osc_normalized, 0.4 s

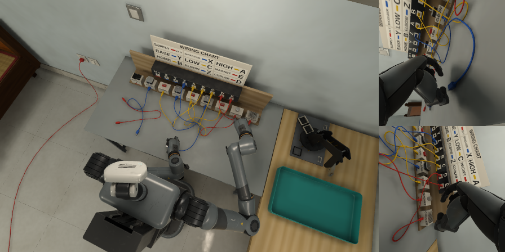R 569 -296 1005, 48 -26 -84, 65 74 14, 16, tips 18 23 107, 26 69 109, 6 44 75, -13 40 67. L 346 56 834, 4 55 -83, -98 -15 -15, 16, tips 17 -24 107, 26 -69 109, 6 -44 75, -13 -40 67. Base. Camera 95 -193 2108, 31 14 -94, 41 -91 0

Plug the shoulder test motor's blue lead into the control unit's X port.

[0.000, 0.000, 0.000, 0.000, 0.000, 0.000, 0.66, 0.000, 0.000, 0.000, 0.000, 0.000, 0.000, 0.000, 0.000, 0.000, 0.000, 0.000, 0.000, -0.017, 0.005, -0.050, -0.018, 0.007, -0.002, 0.66, 0.000, 0.000, 0.000, 0.000, 0.000, 0.000, 0.000, 0.000, 0.000, 0.000, 0.000, 0.000, 0.000, 0.000, 0.000]
